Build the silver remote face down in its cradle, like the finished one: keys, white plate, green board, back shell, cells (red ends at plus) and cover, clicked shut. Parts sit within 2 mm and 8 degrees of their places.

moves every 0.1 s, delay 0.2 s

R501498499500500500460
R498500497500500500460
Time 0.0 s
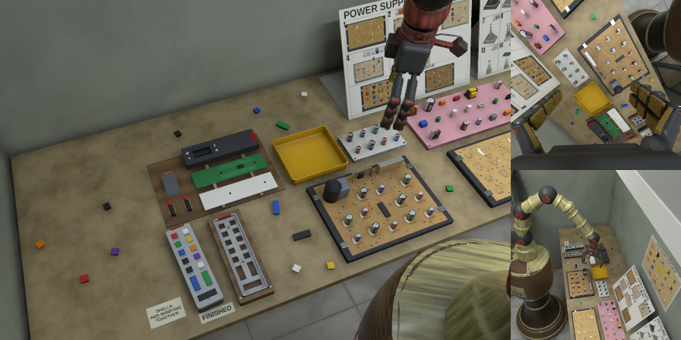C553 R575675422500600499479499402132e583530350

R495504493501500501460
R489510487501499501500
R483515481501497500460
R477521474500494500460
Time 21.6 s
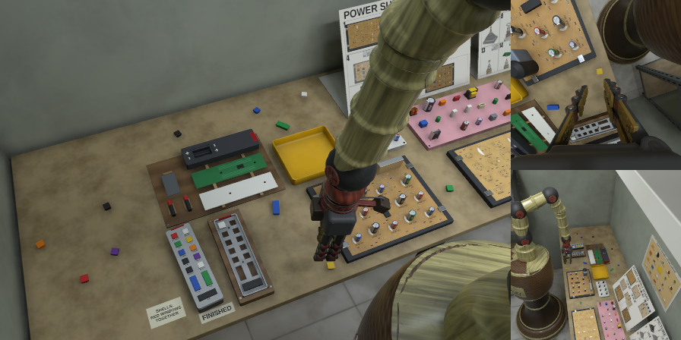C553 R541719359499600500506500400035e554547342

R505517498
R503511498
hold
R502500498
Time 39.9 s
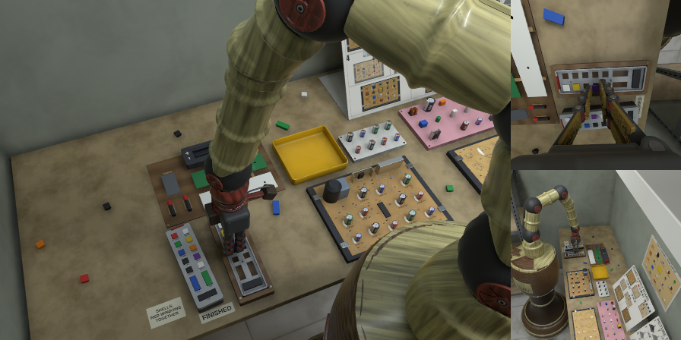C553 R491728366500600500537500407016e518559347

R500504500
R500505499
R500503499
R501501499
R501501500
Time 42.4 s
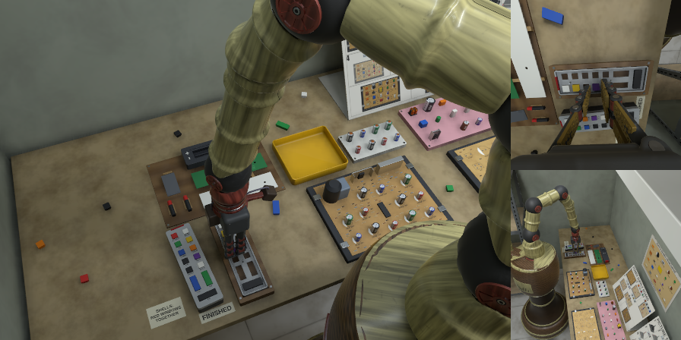C553 R490728366500600500537499407024e518559347

R458478516500497500500
R448488520500497500500
R444495521500496500500
R444498522500496500500
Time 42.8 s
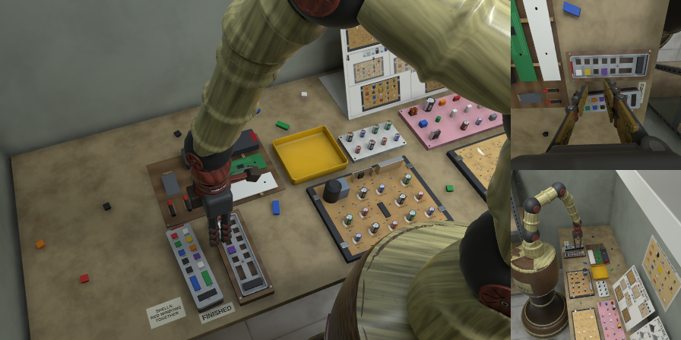C553 R480717370500600500539500408035e519554345

R444497522500496500500
R444497521500496501500
R444497521500496501500
R445498521501496501500
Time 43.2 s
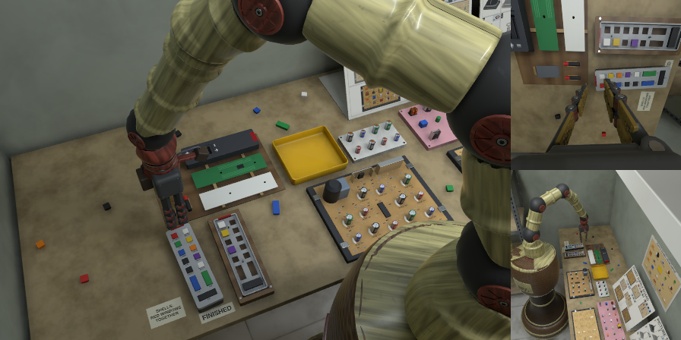C553 R455716380501600499544499410035e508562348

R445499521501496501500
R449501519501496502500
R454504517500497502500
R465512513500498501500
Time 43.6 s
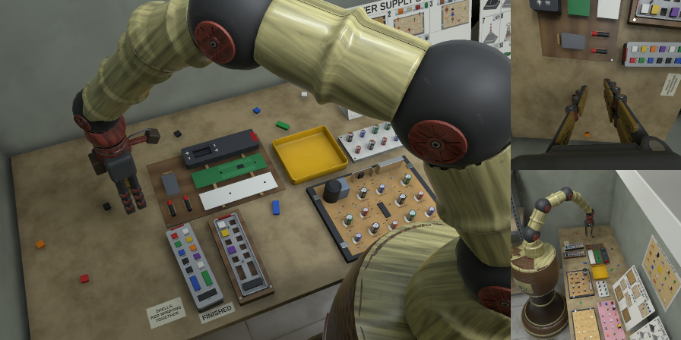C553 R431716390502600499549499413035e497574352

R476519509501499501500
R487522504
R494519501
R499514500
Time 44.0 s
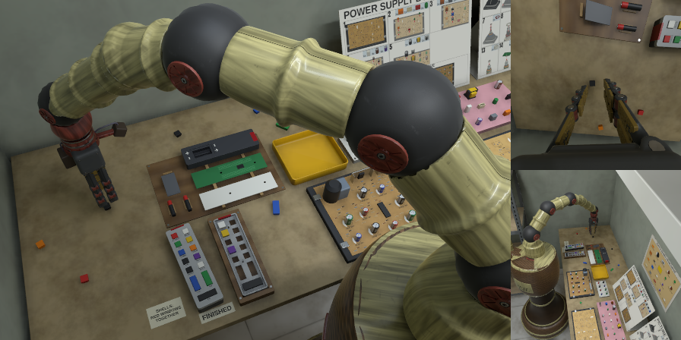C553 R415722396502600499552498415035e488589355

R501509499
R501503499
hold
hold
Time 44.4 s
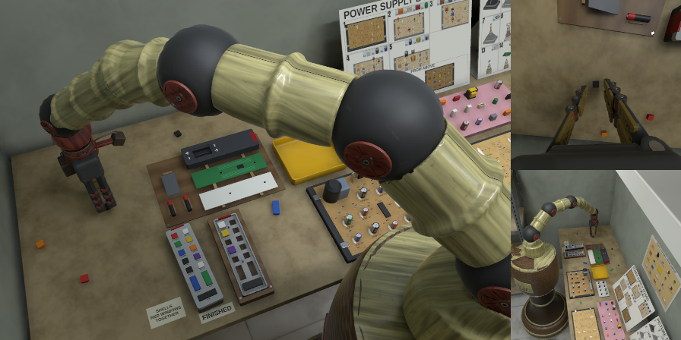C553 R413728396501600500552499415035e487595356

hold
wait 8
R502502499500501500496
R502506500500503500500
R502509500500503500500
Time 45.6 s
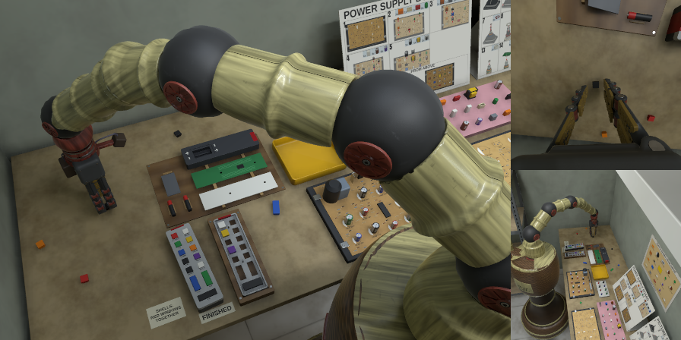C553 R413729396501600500552500415035e487595356

R501508500500502501500
R501506499
R502503499
R501500499
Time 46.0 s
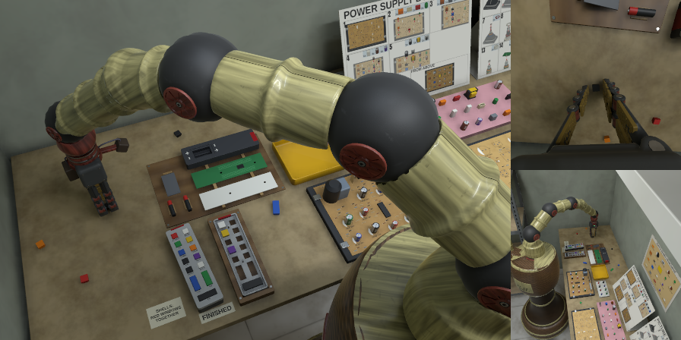C553 R414733397500600500549499413031e486598356

hold
R501498499500500500482
hold
hold
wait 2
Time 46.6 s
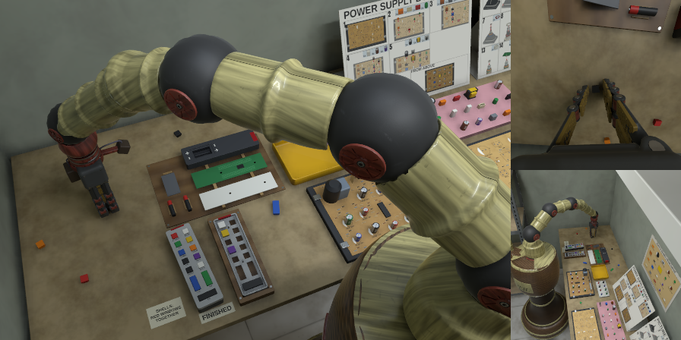C553 R414734397500600499549499413031e486599357

hold
hold
hold
hold
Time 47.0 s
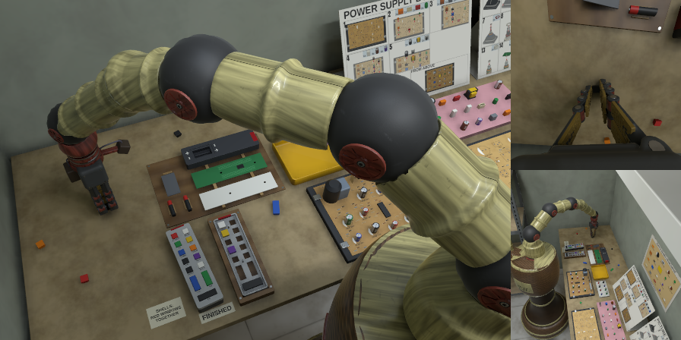C553 R414734397500600499549499413016e486599357

R501498499500500500496
hold
hold
hold
hold
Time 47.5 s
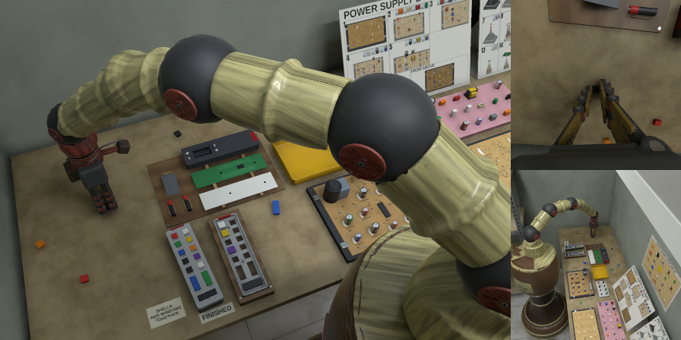C553 R414734397500600499549499413015e486599357

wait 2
R501491499
R502482499
R505470498
R512463495500501500500
R527461490
R543467485500502499500
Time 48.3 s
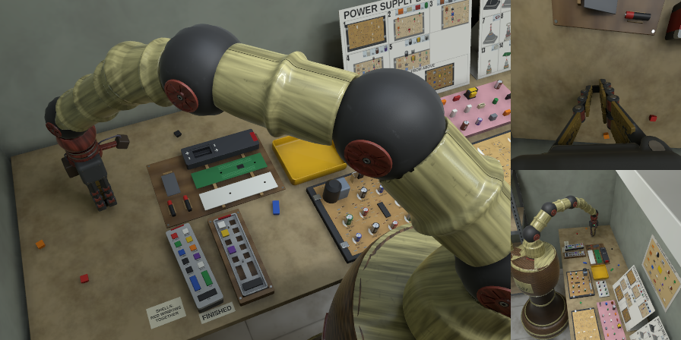C553 R415728396500600500549500413015e488593356

R555480481500503499500
R560491479500503499500
R562498478499503499500
R562499479499503498500
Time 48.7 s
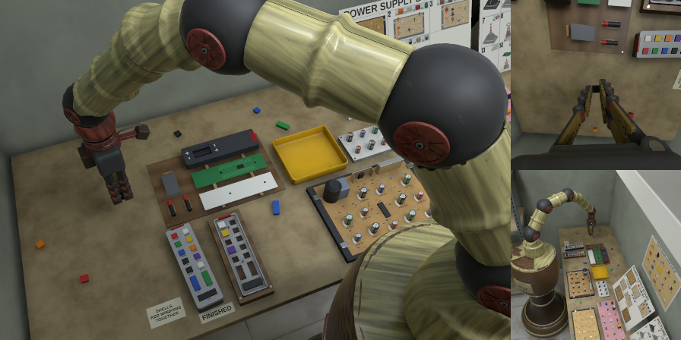C553 R431715391499600500546501411015e497573352

R563500479500503498500
R563499478500503499500
R563499478500503499500
R562499479499503499500
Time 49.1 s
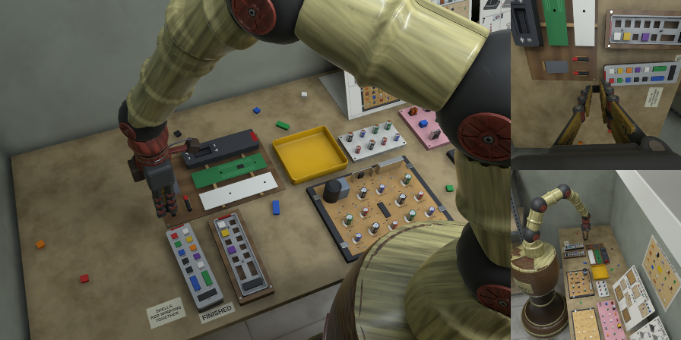C553 R457715382500600500543500410015e509560349

R558501480499503499500
R553505482500502499500
R543514486500502499500
R531522489
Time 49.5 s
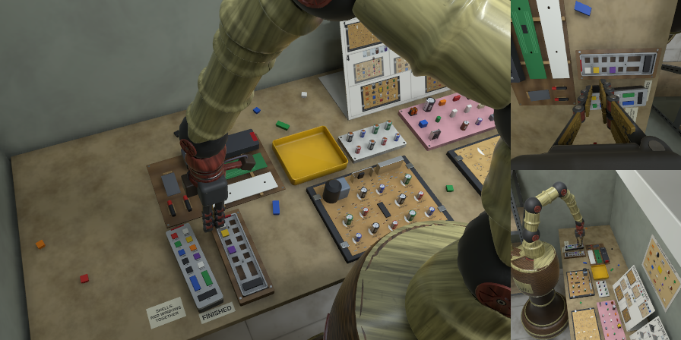C553 R483715373499600500539500408015e521552346

R518525494
R509523497
R504517499
R502509499
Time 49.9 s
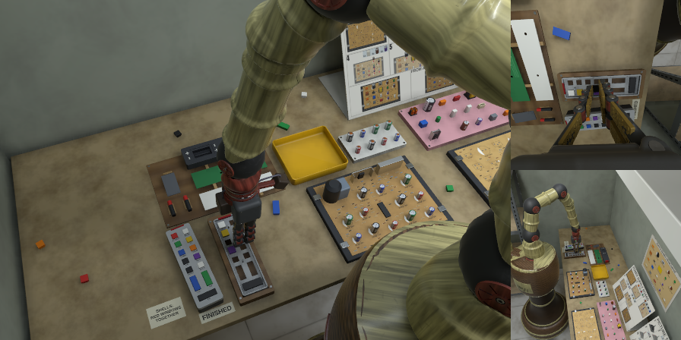C553 R496722369500600499537499407013e523555348

hold
hold
hold
R501499499500500500512
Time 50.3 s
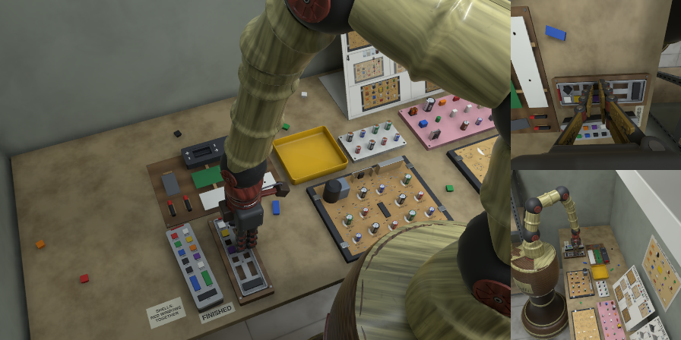C553 R497729369500600499537499407012e521559350

hold
hold
hold
hold
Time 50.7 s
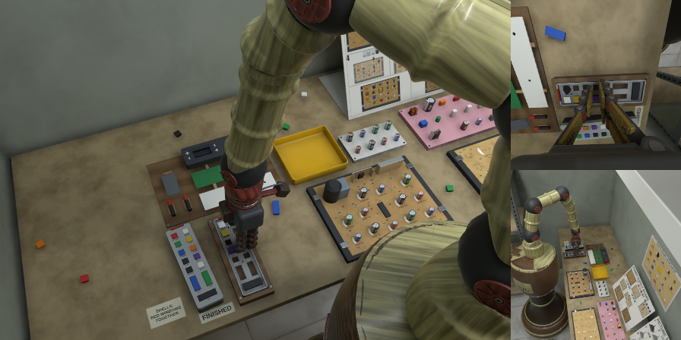C553 R497729369500600499537499407012e521560350

hold
hold
hold
hold
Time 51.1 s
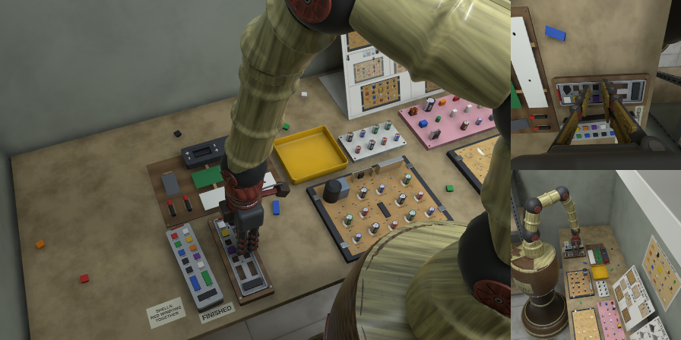C553 R497729369500600499537499407024e521560350

hold
R499492502501500500510
R498486506
R493487517
R489493527
R487500528
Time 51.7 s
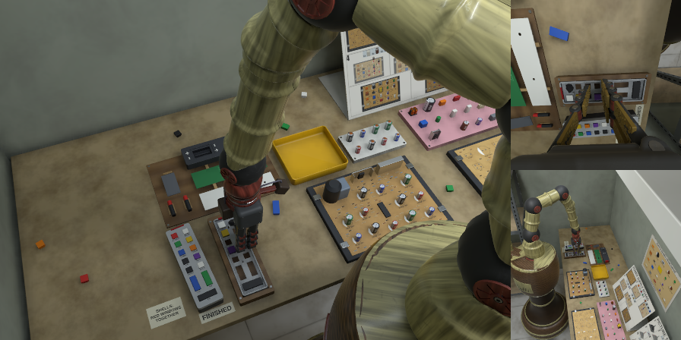C553 R497727370500600500537500407024e522558350

R490506523
R495508512
R499506503
R502503497
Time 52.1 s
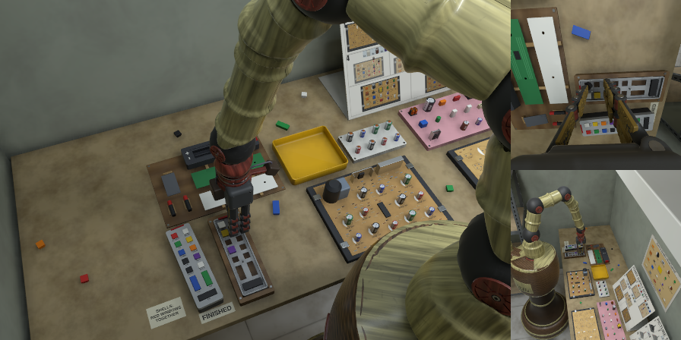C553 R492727381501600500537500407034e521560355

R502500495
R503499494
R502498494
R502498494
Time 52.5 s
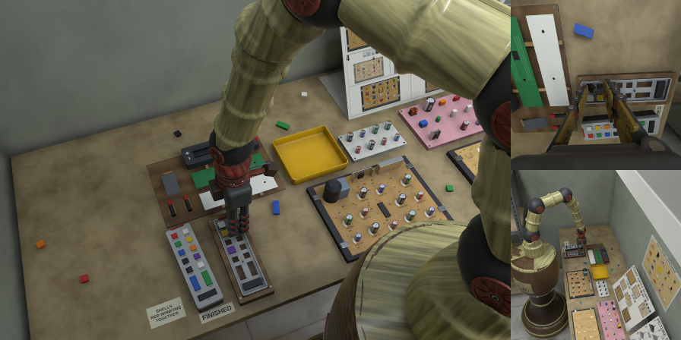C553 R492729381500600500537500407034e520562356

R503498494
R503498494
R503499495
hold
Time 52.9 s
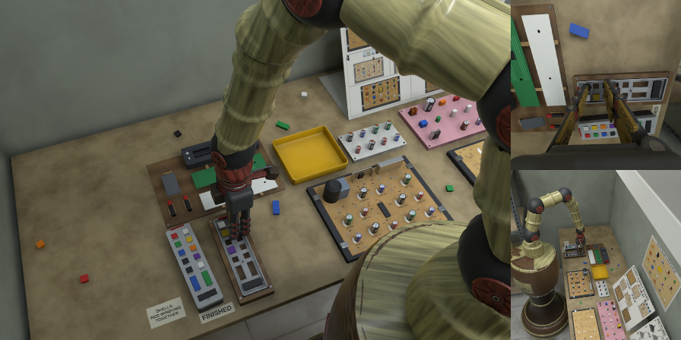C553 R492729379500600500537500407034e520561355

R501498499
R500493500
R500487500500497500496
R500487501500485500500
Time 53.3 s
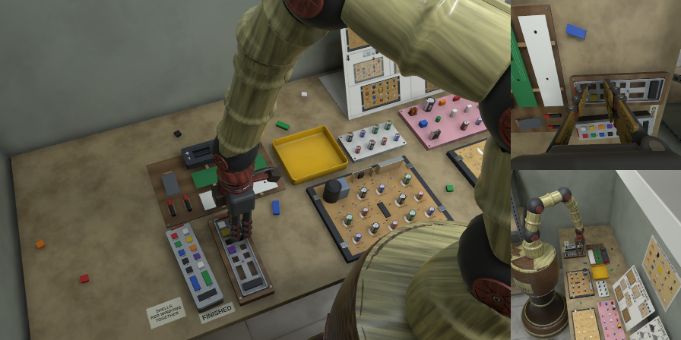C553 R493729378500600500537500407034e520561354

R500490502500472500500
R499494504500464500500
R498496505500461500500
R499498506500461500500
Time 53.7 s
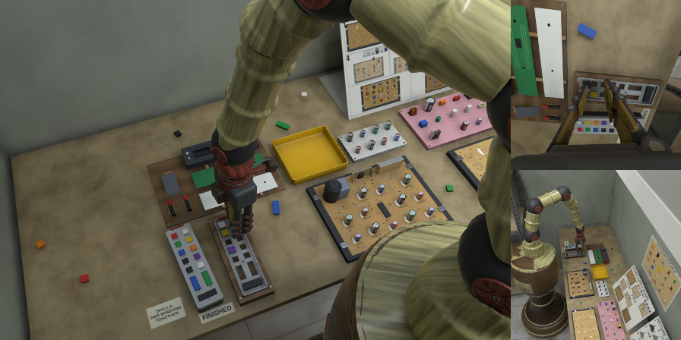C553 R493725379500600500556500417033e522558353

R499499506500464500500
R499499506500476500500
R498500506501488500500
hold
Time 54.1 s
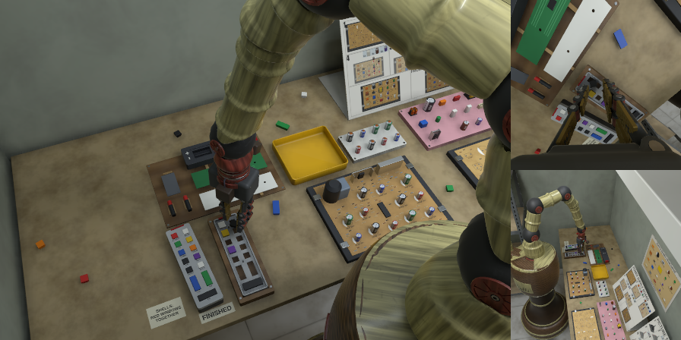C553 R492725381500600499591500459030e522558355

hold
hold
hold
hold
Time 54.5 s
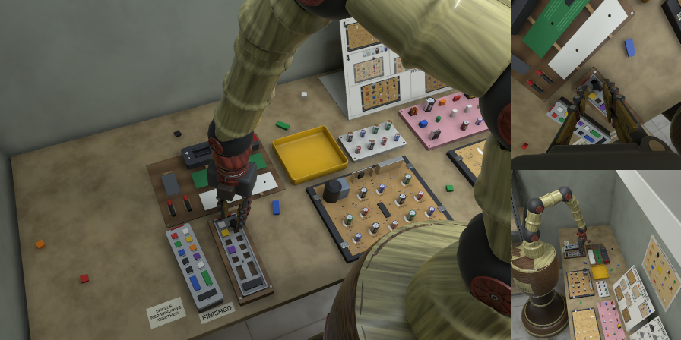C553 R491725383500600500595500469030e522559356

R501503499500501500495
R501508499
R501510499500501500500
R500508499
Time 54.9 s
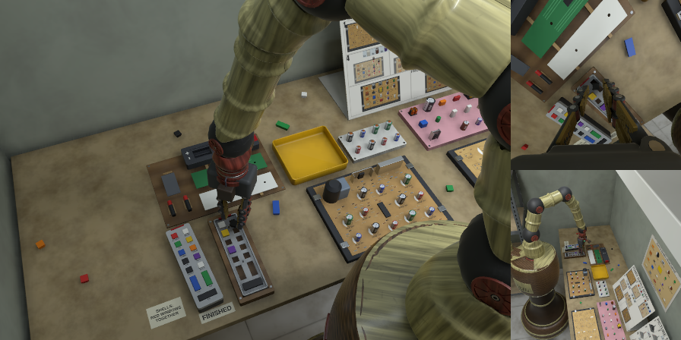C553 R491726383500600500595500468030e521559356

R501505499
R501503499
R501501499
hold
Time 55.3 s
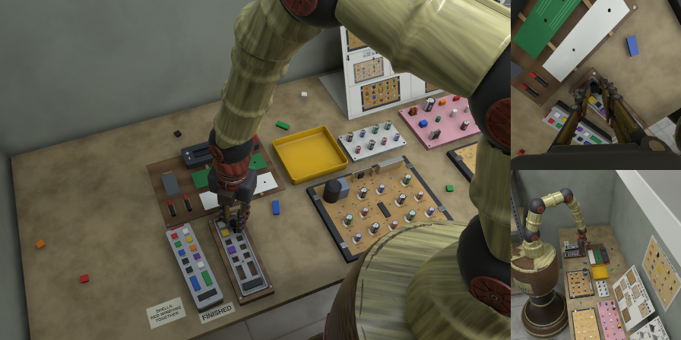C553 R491730383500600500595500468025e520563357

hold
R500498499500500500487
hold
hold
hold
